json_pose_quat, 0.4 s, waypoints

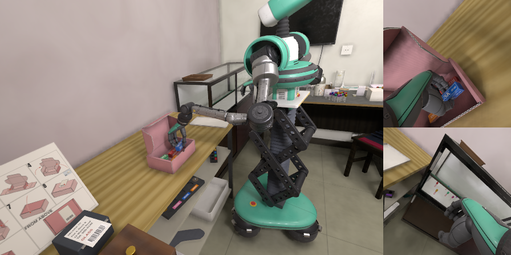R 353 -313 114, 10 1 -100, 99 13 10, 40, tips 15 19 124, 21 74 125, 4 74 125, -13 74 122, -27 77 109. L 342 509 68, -17 6 -98, -97 -18 15, 19, tips 15 -29 124, 21 -63 125, 4 -63 125, -13 -61 122, -27 -61 110. Base. Camera -314 1124 563, 61 -67 -41, -76 -64 -10
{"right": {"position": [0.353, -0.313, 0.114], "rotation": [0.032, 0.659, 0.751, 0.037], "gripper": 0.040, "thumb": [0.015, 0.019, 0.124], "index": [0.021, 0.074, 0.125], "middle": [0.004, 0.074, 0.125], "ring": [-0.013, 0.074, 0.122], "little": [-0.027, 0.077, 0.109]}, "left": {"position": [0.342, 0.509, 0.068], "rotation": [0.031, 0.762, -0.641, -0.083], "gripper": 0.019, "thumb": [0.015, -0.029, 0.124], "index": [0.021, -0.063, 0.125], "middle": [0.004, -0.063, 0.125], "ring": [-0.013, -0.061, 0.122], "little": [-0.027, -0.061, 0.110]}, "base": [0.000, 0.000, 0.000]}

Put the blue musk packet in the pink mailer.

{"right": {"position": [0.352, -0.313, 0.114]}, "left": {"position": [0.341, 0.510, 0.027], "rotation": [0.029, 0.762, -0.641, -0.082], "gripper": 0.004, "thumb": [0.014, -0.040, 0.122], "index": [0.021, -0.058, 0.124], "middle": [0.004, -0.060, 0.124], "ring": [-0.012, -0.059, 0.121], "little": [-0.027, -0.060, 0.110]}}
